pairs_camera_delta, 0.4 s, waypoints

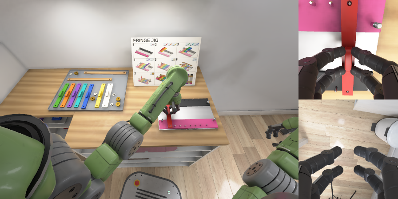R 563 178 564, 0 60 80, -20 -79 59, 18, tips 18 -17 147, 18 17 146, -18 17 146, -18 -17 146. L 109 57 710, 0 60 80, -100 1 -1, 7, tips 18 11 146, 18 -12 146, -18 -11 146, -18 11 146. Base. Camera 654, 0 -59 -81

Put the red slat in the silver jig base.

R: position x=+0 y=+0 z=+0 grip=+1 index index_x=+0 index_y=+0 index_z=+0 middle middle_x=+0 middle_y=+0 middle_z=+0 ring ring_x=+0 ring_y=+0 ring_z=+0 | L: position x=+0 y=+3 z=+4 rotation rx=+0.2 ry=+0.1 rz=-0.1 grip=-7 thumb thumb_x=+0 thumb_y=-9 thumb_z=-4 index index_x=+0 index_y=+14 index_z=-6 middle middle_x=+0 middle_y=+13 middle_z=-6 ring ring_x=+0 ring_y=-13 ring_z=-6 | base forward=+0 left=+0 turn_left=+0.0
